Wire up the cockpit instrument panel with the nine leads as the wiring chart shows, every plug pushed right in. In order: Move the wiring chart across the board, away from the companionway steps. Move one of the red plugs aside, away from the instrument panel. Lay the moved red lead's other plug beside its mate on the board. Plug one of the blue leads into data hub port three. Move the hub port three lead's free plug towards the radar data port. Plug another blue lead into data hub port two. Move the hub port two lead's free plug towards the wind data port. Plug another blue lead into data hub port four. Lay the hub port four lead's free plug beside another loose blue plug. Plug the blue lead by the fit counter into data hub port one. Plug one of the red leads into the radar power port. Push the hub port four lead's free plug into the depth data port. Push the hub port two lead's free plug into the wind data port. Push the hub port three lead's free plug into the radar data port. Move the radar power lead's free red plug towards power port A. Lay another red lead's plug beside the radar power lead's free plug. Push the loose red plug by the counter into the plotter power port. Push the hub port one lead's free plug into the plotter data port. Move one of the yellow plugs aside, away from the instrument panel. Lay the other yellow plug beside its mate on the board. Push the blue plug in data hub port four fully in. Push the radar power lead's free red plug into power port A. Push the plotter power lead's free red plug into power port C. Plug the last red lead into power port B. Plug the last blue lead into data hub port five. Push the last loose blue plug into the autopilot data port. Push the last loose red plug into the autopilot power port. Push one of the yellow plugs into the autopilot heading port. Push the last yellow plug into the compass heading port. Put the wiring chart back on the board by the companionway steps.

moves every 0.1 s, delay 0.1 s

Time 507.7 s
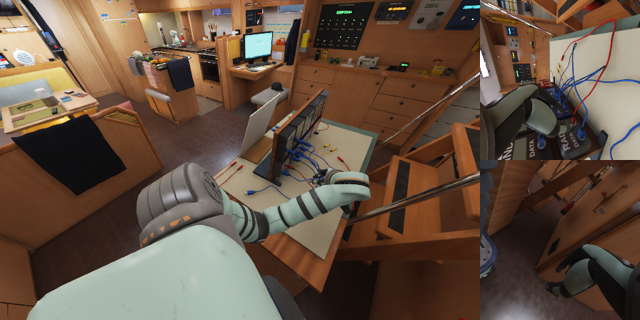C543 R565720168500600500579500561013t513522605i513557605m506537562e517613131 L564622350453575547430501428009t513476604i513445605m505463562e504621304 E562542

L450514508500505501500e444511507
L450515511500507501500e439505512
L451516511499507501500e435500512
L453515511499507500500
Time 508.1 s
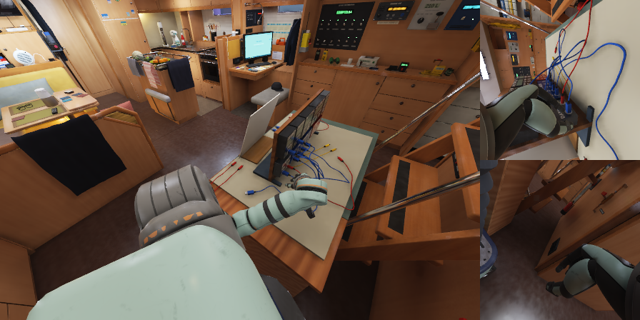C543 R565719168500600500579500561013t513522605i513557605m506537562e517613131 L543629352456574551425501434011t513477605i513444605m505463562e479626305 E562542

L456513512500508500500
L462510515500511500500
L468507517500513500500
L474504518500515500500
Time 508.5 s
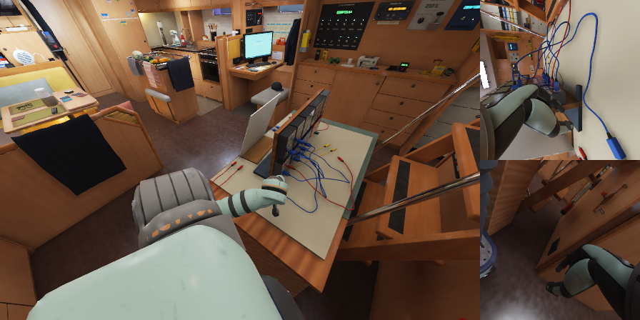C543 R566719168500600500579500561013t513522605i513557605m506537562e518613131 L525635358464574556416501445011t513477605i513444605m505463562e451620312 E562542

L479502519500517500500
L481501520500517500500
L481501520500517500500
L481501519499517500500
